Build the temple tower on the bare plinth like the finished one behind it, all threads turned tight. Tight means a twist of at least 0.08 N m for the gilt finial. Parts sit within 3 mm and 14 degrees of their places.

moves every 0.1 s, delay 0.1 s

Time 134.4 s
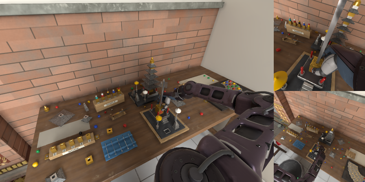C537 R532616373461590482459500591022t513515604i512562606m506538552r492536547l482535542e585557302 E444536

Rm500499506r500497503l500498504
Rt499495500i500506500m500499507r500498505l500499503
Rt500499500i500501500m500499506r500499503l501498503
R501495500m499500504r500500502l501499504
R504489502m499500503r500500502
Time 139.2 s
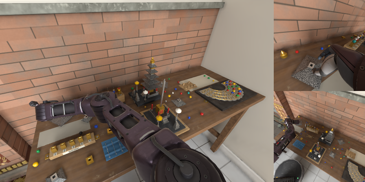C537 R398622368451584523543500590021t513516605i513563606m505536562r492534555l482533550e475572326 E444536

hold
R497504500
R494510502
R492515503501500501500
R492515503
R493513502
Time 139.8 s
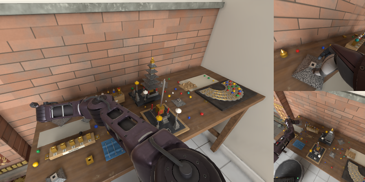C537 R396626369451584523543500590021t513516605i513563606m505536562r492534555l482533550e472574323 E444536

R495509502
R497504501
R499501499
hold
hold
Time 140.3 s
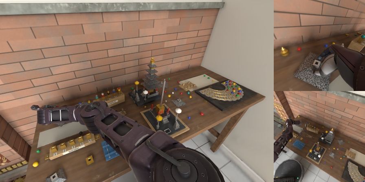C537 R394630371450584524543500590021t513516605i513563606m505536562r492534555l482533550e468577319 E444536

hold
Rt500505500i500494500
hold
Rt500505500i500494500
Rt500504500i500493500
Rt500504500i500494500
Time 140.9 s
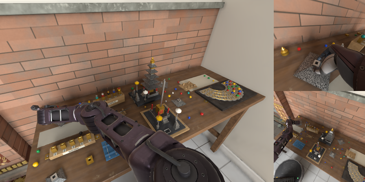C537 R394630371450584524543500590012t513522605i513556606m505536562r492534555l482533550e468577319 E444536

Rt499504500i500493500
Rt500502500i501492500
Rt500503499i501494498
Rt501508497i502490496m500501498r500500498l500500499
Rt501512496i501490495m500500497l501500498
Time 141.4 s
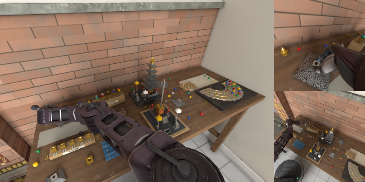C537 R394630371450584524543500590009t513522605i513551606m505536562r492534555l482533550e468577319 E444536

R500495499t500508498i500494498r500500497
R500488499t500506499i500495499m500500497l501500498
R503477501500498500500r500500498l500500498
R508467503499494499500t501506499i501494498m500500497r500500498
R517459506499491499500l500501499e532476530
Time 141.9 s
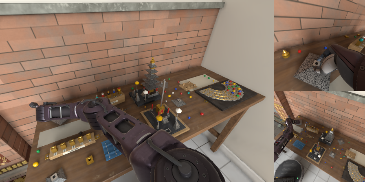C537 R394624371450584523541500591009t512523604i513552606m505537558r492534552l483533547e470575321 E444536

R527454509499489499500t501508498i501493497m500500498r499501498l500501499e543471534
R534454511499487499500t501510498i501492498m500501498l500501499
R539455512499487499500t502511497i502490497r500501498l500501498
R543458512499487499500t502511497i502489497m500500498r500501498
R546461511499488499500t502512497i502487496m500500498
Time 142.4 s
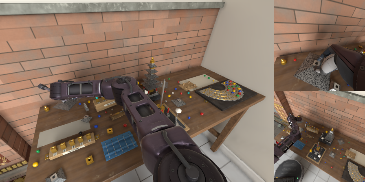C537 R411601376448585510520501598008t513524604i513552606m505538555r492535549l482534544e496561338 E444536

R548464509499489499500r500501498l500501499
R549467507499490500500
R552469505499490500500
R553472503499490501500e558490498
R555473502500491501500e559491494
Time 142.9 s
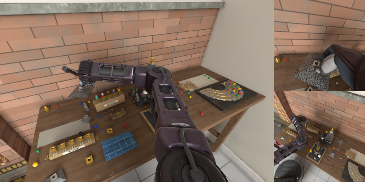C537 R433587379448585501505502600008t513524604i513551606m505538553r492536547l482535543e519556341 E444536

R555476501500492501500
R556478499499492501500
R556479498499492501500
R556479498500492501500
R556480498500492501500
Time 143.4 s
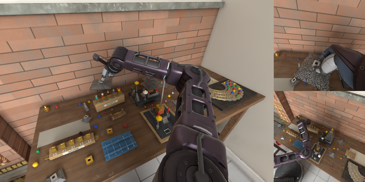C537 R460576379447584493490502600008t513524604i513551606m505538553r492536547l482535543e546554336 E444536

R556481497500493501500
R556482496500493501500
R556482495501493500500e535507475
R557482495501493500500e530509475
R555482494500493500500e524510478
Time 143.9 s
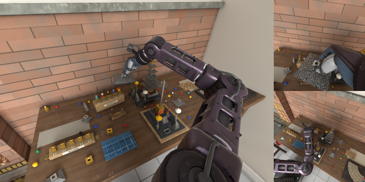C537 R491566378447584487477501597008t513524604i513551606m505538553r492536547l482535543e569556322 E444536

R555482494500492500500e522505479
R555484493500492500500e521498478
R556485493500493499500
R554486493500493499500
R550491493500493499500
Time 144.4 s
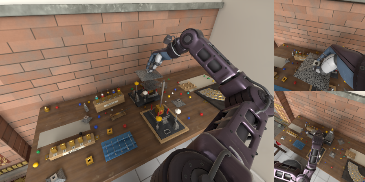C537 R517560374448584481466501594008t513524604i513551606m505538553r492536547l482535543e578558313 E444536

R540499495500493500500
R529508497501494500500
R516515498501495500500
R507518499
R501515499
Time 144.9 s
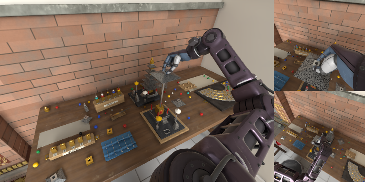C537 R533563372450584477457499590008t513524604i513551606m505538553r492536547l482535543e582560307 E444536

R499508499
hold
hold
R498499500
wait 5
R497500499
hold
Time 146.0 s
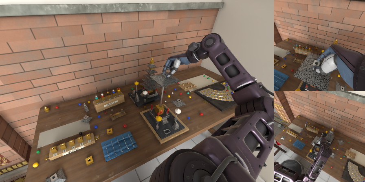C537 R533566373450584477457500590008t513524604i513551606m505538553r492536547l482535543e583561306 E444536

hold
hold
R499499501500499501500
R499500502500499502500e499498502
R498500502500499502500e500497500
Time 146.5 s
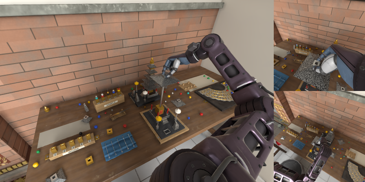C537 R533566373450583476456499590008t513524604i513551606m505538553r492536547l482535543e582561306 E444536

R499501500
R499504499
R499509499e503499495
R499514500e504496494
R499517499e505496492
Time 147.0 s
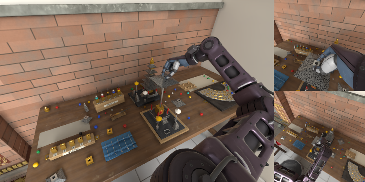C537 R533569373449583476456499590008t513524604i513551606m505538553r492536547l482535543e583561305 E444536

R499524499e504501493
R499531499e503507494
R499537499e503510493
R498540499
R498541499
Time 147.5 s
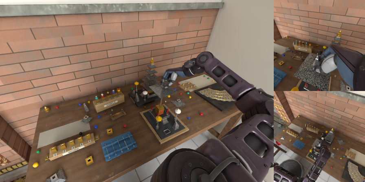C537 R533583373449582476456499590008t513524604i513552606m505538553r492536547l482535543e585562301 E444536

R499541499
R499541499
R498539499
R498533499
R499524499
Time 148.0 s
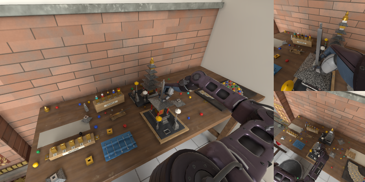C537 R532604373449582476456499590008t513524604i513551606m505538553r492536547l482535543e585568299 E444536

R499516499
R499510499
R499505499
hold
hold
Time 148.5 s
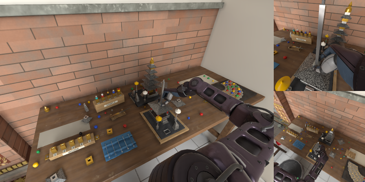C537 R533610373449582476456498590008t513524604i513552606m505538553r492536547l482535543e585570300 E444536

hold
Rt500511497l500500499
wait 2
R498501499t500506499i501494498
Rt501500500i500499500l500500501
Rt500498500i500502500
Rt500496500i500504500
Rt500490500i500512499m500500502r500500501l500500501
Rt499490500i499512499m500499504r500497503l501498503
Rt499491499m500500505r500498505l500499503
Rt499500500i500502500m500500505r500499503l501498505
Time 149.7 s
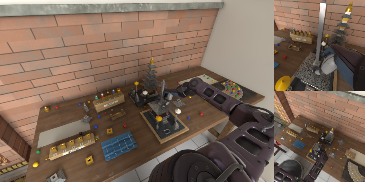C537 R533610373449583476456499590022t513515605i513562605m505537555r492535548l481535544e585570300 E444536

R501496501t500503500i500498500m500500505r500500502
R504491502r500500502
R508483504500501500500t500499500i500501500
R510476506500503499500i500502500m500500501r500500502l500500501
R509467508500505499500m500500501r500500502
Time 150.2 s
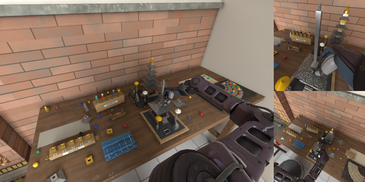C537 R535606374449583477457499590023t513515604i512564605m505537561r492534553l482533549e585568300 E444536

R506457510500508498500
R504450511500510498500
R503447512500511498500r500500501
R500447511500512498500e497481508
R496446510500513497500
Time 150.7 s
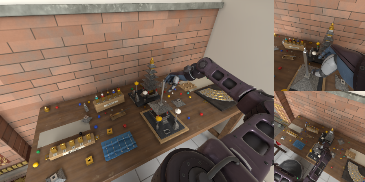C537 R538586380448584483469500595025t512513604i512565605m505537562r492533555l482533550e586560301 E444536

R492452506500514497500
R489463503500515497500
R489476500500514498500
R492487499500511499500
R496495499500507499500
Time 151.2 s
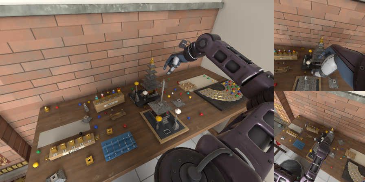C537 R536565383450586495492501600026t512513604i512565605m505537562r492533555l482533550e584550303 E444536

hold
hold
hold
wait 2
B500498504
B502494516
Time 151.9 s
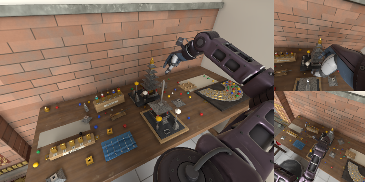C537 R535564383450587498498501600026t512513604i512565605m505537562r492533555l482533550e584549303 E444536

B504487534
B506481550
B507476562
B508474568
B508474569
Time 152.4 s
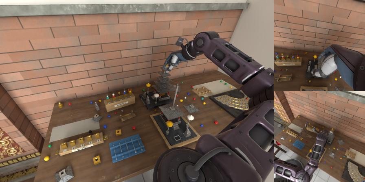C537 R535564383450587498498501600026t512513604i512565605m505537562r492533555l482533550e584549303 E444536

B508476565
B507479555
B505485540
B502492523
hold
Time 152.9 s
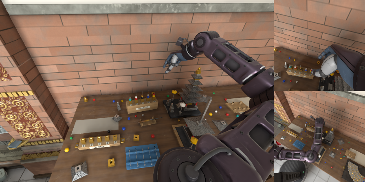C537 R535564383450587498498501600026t512513604i512565605m505537562r492533555l482533550e585549302 E444536

hold
hold
hold
hold
hold
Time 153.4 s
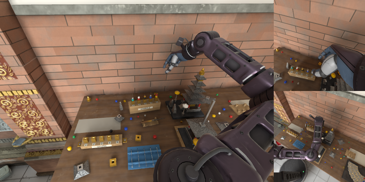C537 R535564383450587498498501600026t512513604i512565605m505537562r492533555l482533550e584549303 E444536

hold
R499504503499502499500
R499510510499505497500
R498521521498508496500
R498530529498510495500
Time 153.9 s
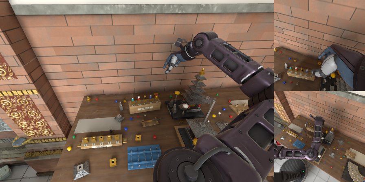C537 R535566385451587499501502600026t512513604i512565605m505537562r492533555l482533550e584549304 E444536

R499538535498511495500
R500542536499511495500
R501545535499511496500
R502546533500511496500
R503547532500511496500
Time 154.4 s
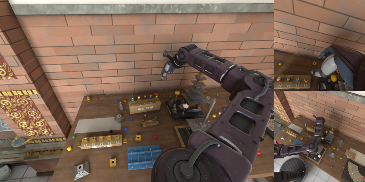C537 R536584401458591503519505598026t512513604i512565605m505537562r492533555l482533550e576549314 E444536

R504549530501511496500
R506550527502510498500
R507550524503509499500
R507549520503509501500
R505547516504508502500
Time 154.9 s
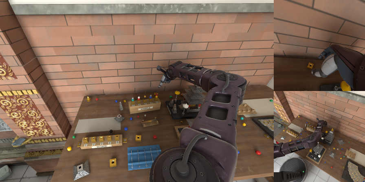C537 R539609416463592511535503594026t512513604i512565605m505537562r492533555l482533550e565554325 E444536

R501536511504505502500
R497524506
R496512502501501500500
hold
hold
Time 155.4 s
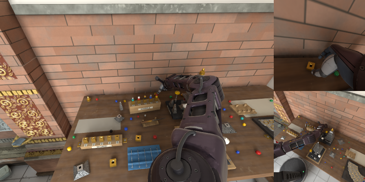C537 R539625422462591518542500591026t512513604i512565605m505537562r492533555l482533550e557559331 E444536

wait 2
R499499498
hold
R499499497
hold
R499499497
hold
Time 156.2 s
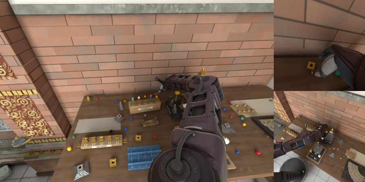C537 R539625421462591518542500591026t512513604i512565605m505537562r492533555l482533550e557559331 E444536

hold
hold
R497504499
R494510501
R492516502
R490517502
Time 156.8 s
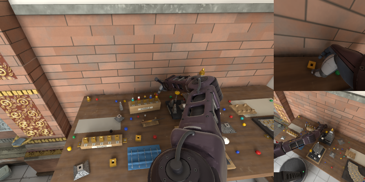C537 R538628422462591518542500591026t512513604i512565605m505537562r492533555l482533550e554561332 E444536

R492514501
R494510500
R497505499
hold
hold
